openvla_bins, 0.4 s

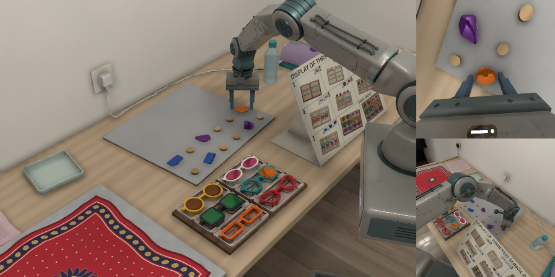R 118 -117 1690, 2 81 58, -100 -1 5, 57. Base. Camera 1719, -2 -81 -59

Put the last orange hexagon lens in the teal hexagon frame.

128 130 129 128 128 128 131 128 128 128
